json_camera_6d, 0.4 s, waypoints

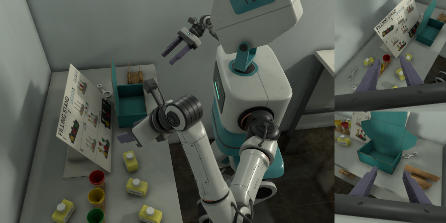R 4 -264 1445, -73 68 7, -48 -59 65, 68. L -104 58 815, -54 22 82, 63 -53 56, 52. Base. Camera 1041, 0 -70 -71
{"right": {"position": [0.004, -0.264, 1.445], "rotation": [-0.480, -0.439, -0.760, -0.482, -0.592, 0.646], "gripper": 0.068}, "left": {"position": [-0.104, 0.058, 0.815], "rotation": [-0.558, -0.817, -0.148, 0.634, -0.534, 0.560], "gripper": 0.052}, "base": [0.000, 0.000, 0.000]}

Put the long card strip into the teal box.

{"right": {"position": [-0.074, -0.262, 1.497], "rotation": [-0.556, -0.529, -0.641, -0.187, -0.672, 0.716], "gripper": 0.024}, "left": {"position": [-0.104, 0.058, 0.815], "rotation": [-0.554, -0.818, -0.155, 0.635, -0.535, 0.557], "gripper": 0.052}, "base": [0.000, 0.000, 0.000]}
